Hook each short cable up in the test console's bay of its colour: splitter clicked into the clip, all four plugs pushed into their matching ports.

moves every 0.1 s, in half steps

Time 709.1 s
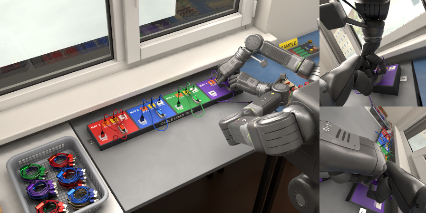C541 R572775602493599513411500454010t517529606i518565607m506544574r490540565l479539559e657738567 L578770597452572551567567469000t521456580i518459621m506457575r490460566l478461559e565745505

R502492496509506505500 L503482488i499493503
Ri500501501 L501484486
L499488488
hold
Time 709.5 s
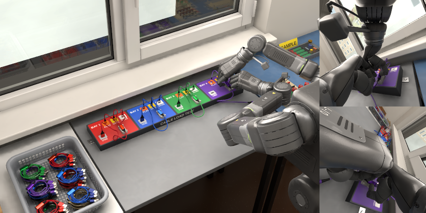C541 R572775602491598517410499457011t517529606i518566608m506544574r490540566l479539560e660739567 L578767595452572551567567469000t521456580i518452624m506457575r490460566l478461559e563745505

L500496496
hold
hold
hold
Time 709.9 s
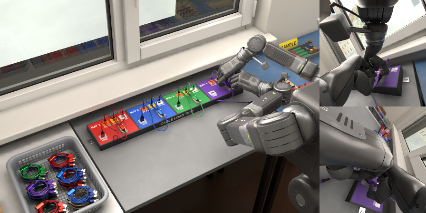C541 R572775602491598517410499457011t517528607i518566608m506544574r490540566l479539560e660739567 L578767594452572551567567469000t521456580i518452624m506457575r490460566l478461559e563745505

hold
L498498496
hold
hold
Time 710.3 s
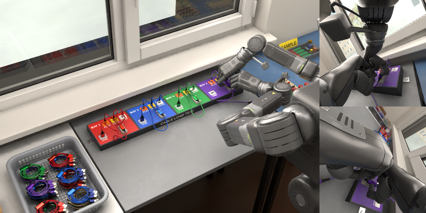C541 R572775602491598517410499457011t517528607i518566608m506544574r490540566l479539560e660739567 L578767594452572551567567469000t521456580i518452624m506457575r490460566l478461559e563745504

hold
R502498500t500505500i500495500
R504500502
R506500501i500495500
Ri500495500
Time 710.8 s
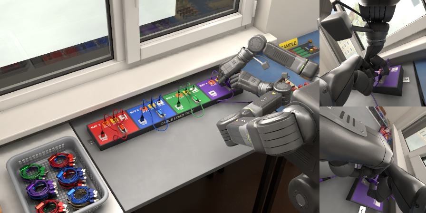C541 R573775603491598517410499457005t517533607i518561608m506544574r490540566l479539560e660739567 L578767594452572551567567469000t521456580i518452624m506457575r490460566l478461559e563745504

Rt500501500i500495500
R500498498t500502500i501495500
Rt500500499
Rt500501498i500498498r500500499
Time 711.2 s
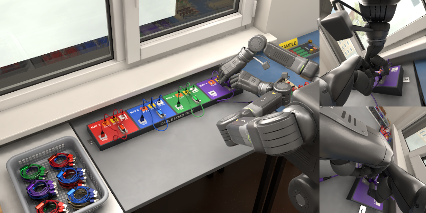C541 R573775603491598517410499457003t517533607i519557609m506544574r490540566l479539560e660739567 L578767594452572551567567469000t521456580i518452624m506457575r490460566l478461559e563745504

Rt501503497i501496497m500500497r500500497l500500497
Rl501500497
Rt500505498i501495498m500500497r500500497
Rm500500497r500500497l501501497
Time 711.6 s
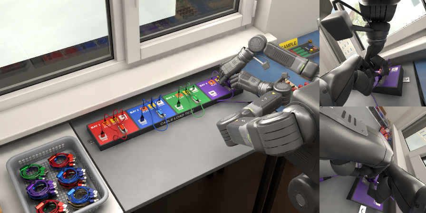C541 R573775603491598517410499457003t518533606i519558608m506544571r490540563l479539557e660739567 L578767594452572551567567469000t521456580i518452624m506457575r490460566l478461559e563745504

Rm500500497
Rt500504498m500500497r500500497l500500498
Rm500500497r500500497l500500498
R500498498500498498500 L496500502498500498500e497494506
